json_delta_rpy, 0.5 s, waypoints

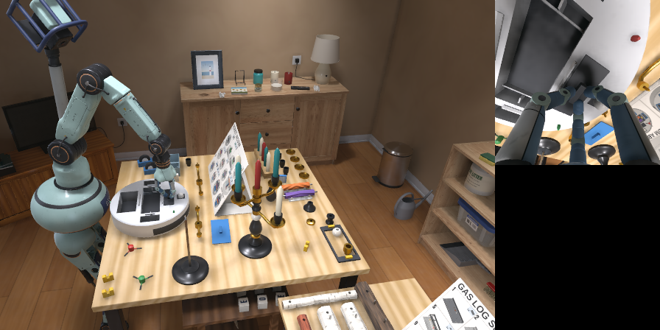R 405 -146 99, 4 -1 -100, 100 6 4, 16, tips 0 -12 147, 14 12 148, -14 10 148. Base. Camera 499 -1490 1080, 16 83 -53, 98 -18 2

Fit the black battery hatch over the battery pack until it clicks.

{"arm": {"position": {"x": 0.4, "y": -0.5, "z": -9.1}, "rotation": {"roll": -0.1, "pitch": -0.2, "yaw": -0.1}, "grip": 0.01, "thumb": {"thumb_x": 0.0, "thumb_y": 12.8, "thumb_z": -6.4}, "index": {"index_x": -2.2, "index_y": -5.8, "index_z": -1.6}, "middle": {"middle_x": 4.5, "middle_y": -7.5, "middle_z": -3.1}}, "base": {"forward": 0.2, "left": -0.1, "turn_left": 0.0}}
